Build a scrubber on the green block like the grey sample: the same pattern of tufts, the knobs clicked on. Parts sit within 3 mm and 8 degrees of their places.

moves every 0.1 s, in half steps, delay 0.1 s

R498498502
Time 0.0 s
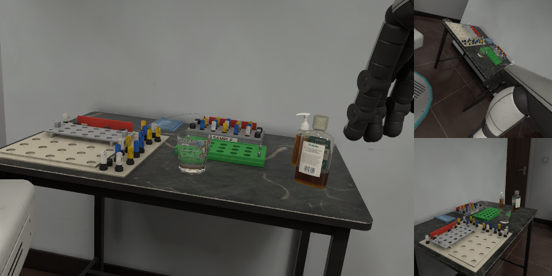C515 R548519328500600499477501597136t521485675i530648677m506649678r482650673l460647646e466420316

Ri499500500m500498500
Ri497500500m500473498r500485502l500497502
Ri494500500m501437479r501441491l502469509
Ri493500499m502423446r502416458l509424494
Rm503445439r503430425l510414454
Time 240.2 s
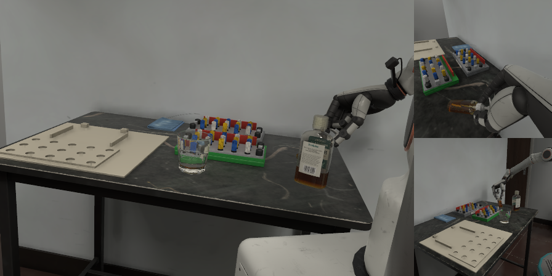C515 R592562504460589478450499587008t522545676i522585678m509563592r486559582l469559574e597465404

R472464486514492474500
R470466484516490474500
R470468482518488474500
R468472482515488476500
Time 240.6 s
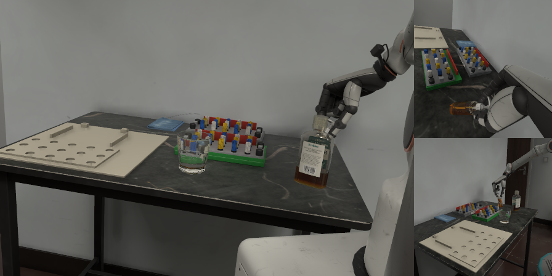C515 R587555502479597487445500583008t522545676i522585678m509563592r486559582l469559574e589451395

R468474482515486476500
R467478479517486476500
R467480479519486476500
R468482480519484478500
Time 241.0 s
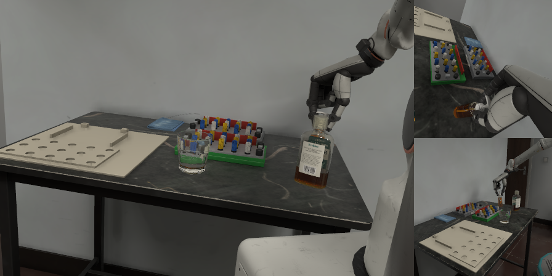C515 R581551499498600499437500577008t522545676i522585678m509563592r486559582l469559574e581442386

R470486480517484480500
R468490480517484482500
R472492480517484482500
R472494480516484484500
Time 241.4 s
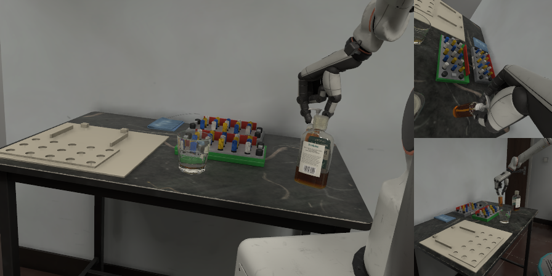C515 R576548496511599511429500570008t522545676i522585678m509563592r486559582l469559574e577437379

R476496481516484486500
R478498483516484488500
R482498485514486490500
R484500486513488492500
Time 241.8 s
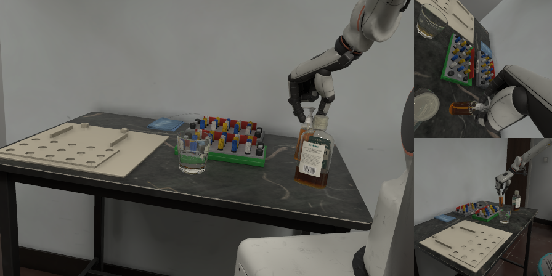C515 R571548493520594527420500560008t522545676i522585678m509563592r486559582l469559574e573433371

R487500488511490493500
hold
hold
hold
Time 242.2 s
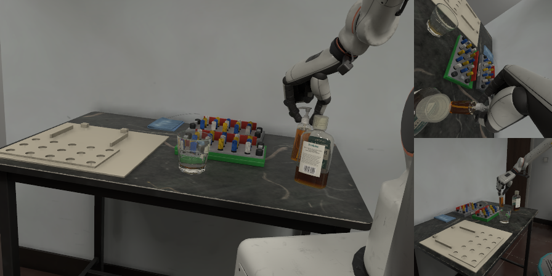C515 R568548492522591534417500556008t522545676i522585678m509563592r486559582l469559574e572432369

R500498498500500500500
hold
hold
hold
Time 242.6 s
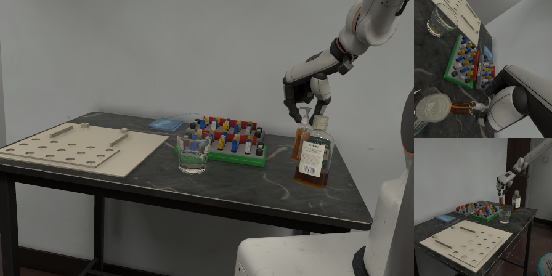C515 R569548492522591534417500556008t522545676i522585678m509563592r486559582l469559574e572432369

hold
hold
hold
R500500498502500498500
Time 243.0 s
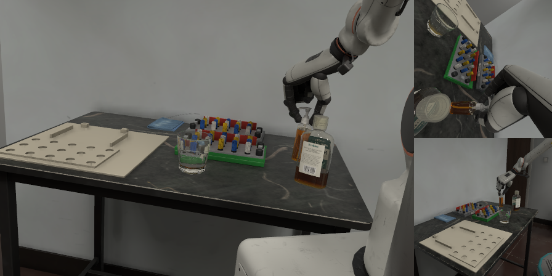C515 R568548492522591534417500556008t522545676i522585678m509563592r486559582l469559574e572432369

R498502498505500497500
R499504496506500497500
R501504496508500497500
R501506496508500497500
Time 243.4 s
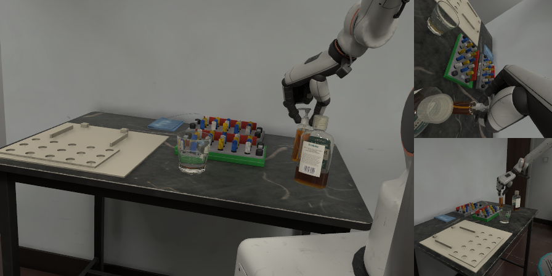C515 R568549492524590536417500556008t522545676i522585678m509563592r486559582l469559574e572432369

R501504496506500497500
R499502496
R500500498502500498500
R500502498
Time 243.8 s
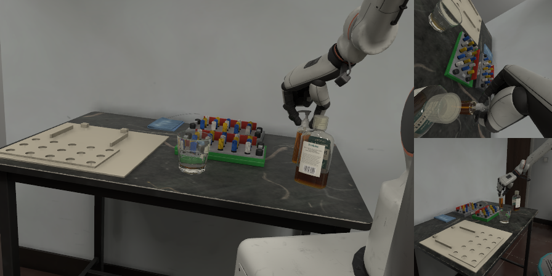C515 R568550492525588540417499556008t522545676i522585678m509563592r486559582l469559574e572431368

hold
R498500498
R500500498
R500502498
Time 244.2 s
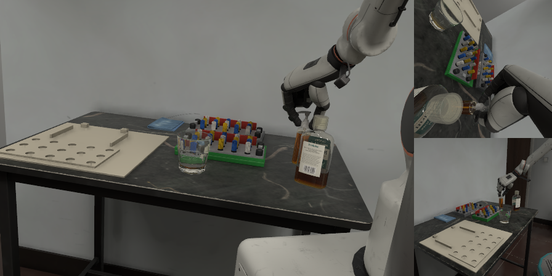C515 R568551492526588540417499556008t522545676i522585678m509563592r486559582l469559574e572431368

R500502498
R500502498
R500502498
hold
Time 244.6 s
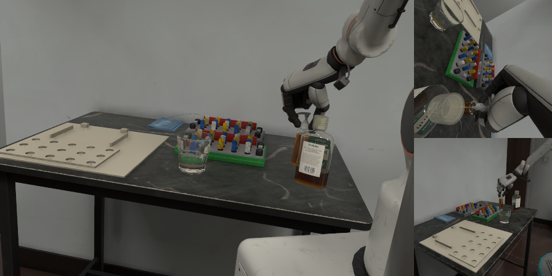C515 R568551492526588541417499556008t522545676i522585678m509563592r486559582l469559574e572432369

R500502498
R500498498
hold
hold
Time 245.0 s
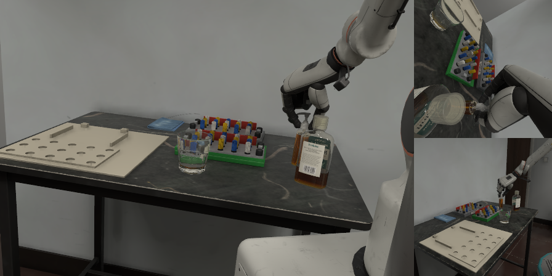C515 R568551492526588541417499556008t522545676i522585678m509563592r486559582l469559574e572432369

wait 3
Rt500504499i501496499
Rt500501500i500499500
Rt500499500i500501500
Rt500498500i499502500
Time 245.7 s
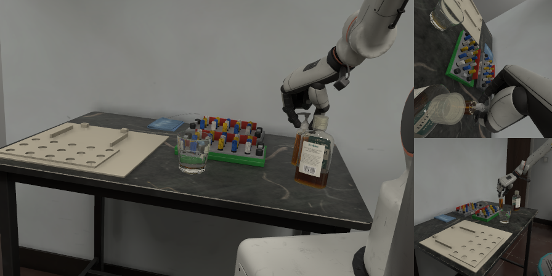C515 R568551492526588541417499556009t522544677i522586679m509563592r486559582l469559574e572432369

Rt500498500
Rt500497500i499503500
Rt500493500i499509500m500500503r500499503l500499502
Rt500488500i500514500m500501506l500500504
